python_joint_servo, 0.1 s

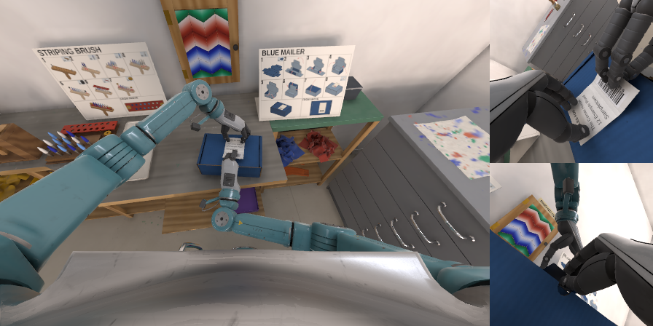R joints 26 -2 -81 73 -81 -85 103, 455 46 93, 89 -9 -44, 43 -8 90, 0, tips 15 40 124, 21 52 125, 5 53 125. L joints 61 13 -54 60 79 -72 -64, 540 38 93, 7 0 -100, 6 100 0, 40, tips 16 -19 125, 21 -73 126, 4 -74 126. Torso joints 379. Base. Head 0 57. Camera 114 0 582, 54 0 -84, 0 -100 0
right.servo_j([0.445, -0.035, -1.407, 1.282, -1.415, -1.489, 1.801])
right.gripper.move(0.000)
right.move_thumb(0.015, 0.040, 0.124)
right.move_index(0.021, 0.052, 0.125)
right.move_middle(0.005, 0.053, 0.125)
left.servo_j([1.062, 0.222, -0.940, 1.043, 1.376, -1.257, -1.110])
left.gripper.move(0.040)
left.move_thumb(0.016, -0.019, 0.125)
left.move_index(0.021, -0.073, 0.126)
left.move_middle(0.004, -0.074, 0.126)
torso.move(0.379)
base.move(0.000, 0.000, 0.000)
head.move(0.002, 0.999)

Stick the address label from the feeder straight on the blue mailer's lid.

right.servo_j([0.466, -0.029, -1.430, 1.295, -1.387, -1.508, 1.793])
right.move_thumb(0.015, 0.039, 0.124)
right.move_index(0.021, 0.053, 0.125)
right.move_middle(0.005, 0.054, 0.125)
left.servo_j([1.054, 0.217, -0.941, 1.025, 1.376, -1.249, -1.128])
left.move_thumb(0.015, -0.021, 0.125)
left.move_index(0.021, -0.076, 0.126)
torso.move(0.378)
head.move(0.003, 0.998)
